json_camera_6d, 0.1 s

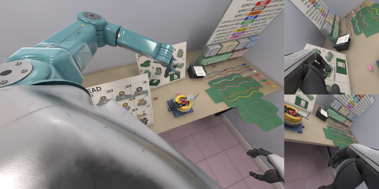R 450 283 384, 0 52 85, 48 -75 46, 57, tips 15 10 124, 24 82 125, 7 83 125. L 173 -130 589, 2 48 88, -66 66 -35, 21, tips 16 -22 107, 17 -72 108, 6 -44 74. Base. Head 39 58. Camera 674, 0 -53 -85
{"right": {"position": [0.450, 0.283, 0.384], "rotation": [-0.875, -0.412, 0.252, 0.483, -0.745, 0.459], "gripper": 0.057, "thumb": [0.015, 0.010, 0.124], "index": [0.024, 0.082, 0.125], "middle": [0.007, 0.083, 0.125]}, "left": {"position": [0.173, -0.130, 0.589], "rotation": [0.748, 0.574, -0.335, -0.664, 0.663, -0.346], "gripper": 0.021, "thumb": [0.016, -0.022, 0.107], "index": [0.017, -0.072, 0.108], "middle": [0.006, -0.044, 0.074]}, "base": [0.000, 0.000, 0.000], "head": [0.681, 1.017]}

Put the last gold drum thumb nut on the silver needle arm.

{"right": {"position": [0.450, 0.283, 0.384], "rotation": [-0.875, -0.412, 0.253, 0.484, -0.745, 0.459], "gripper": 0.057, "thumb": [0.015, 0.010, 0.124], "index": [0.024, 0.082, 0.125], "middle": [0.007, 0.083, 0.125]}, "left": {"position": [0.142, -0.150, 0.591], "rotation": [0.528, 0.735, -0.425, -0.849, 0.469, -0.244], "gripper": 0.021, "thumb": [0.016, -0.022, 0.107], "index": [0.016, -0.072, 0.108], "middle": [0.006, -0.044, 0.074]}, "base": [0.000, 0.000, 0.000], "head": [0.680, 1.017]}
